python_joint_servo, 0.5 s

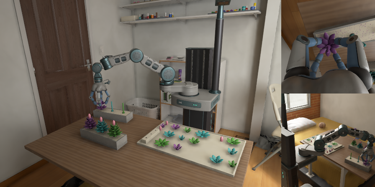R joints 61 -13 49 62 -2 68 -86, 484 -517 109, 2 0 -100, 77 64 1, 58, tips 0 -39 158, 39 0 158, 0 37 157, -38 0 157. Torso joints 585. Base. Camera 1450 539 601, -78 -55 -30, -57 82 -4
arm.servo_j([1.059, -0.223, 0.861, 1.078, -0.028, 1.192, -1.498])
arm.gripper.move(0.058)
arm.move_thumb(0.000, -0.039, 0.158)
arm.move_index(0.039, 0.000, 0.158)
arm.move_middle(0.000, 0.037, 0.157)
arm.move_ring(-0.038, 0.000, 0.157)
torso.move(0.585)
base.move(0.000, 0.000, 0.000)

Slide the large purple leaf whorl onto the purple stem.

arm.servo_j([1.066, -0.233, 0.882, 1.102, -0.027, 1.145, -1.498])
arm.gripper.move(0.055)
arm.move_thumb(0.000, -0.038, 0.157)
arm.move_index(0.037, -0.001, 0.157)
arm.move_middle(0.000, 0.036, 0.157)
arm.move_ring(-0.036, 0.000, 0.158)
